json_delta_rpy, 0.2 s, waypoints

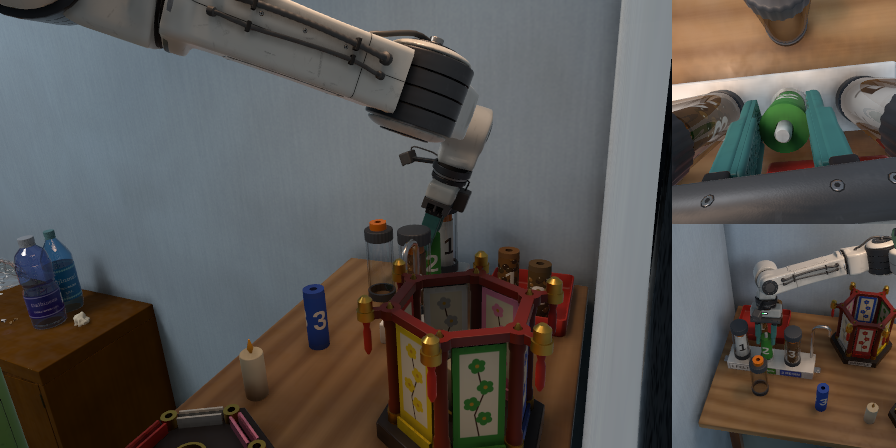R 587 510 141, -34 4 -94, 13 99 0, 38. Base. Camera 701 -395 490, -29 90 -32, 96 28 -9

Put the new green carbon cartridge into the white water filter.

{"arm": {"position": {"x": 0.0, "y": 0.1, "z": -0.4}, "rotation": {"roll": -0.1, "pitch": 0.0, "yaw": 0.0}, "grip": 0.55}}
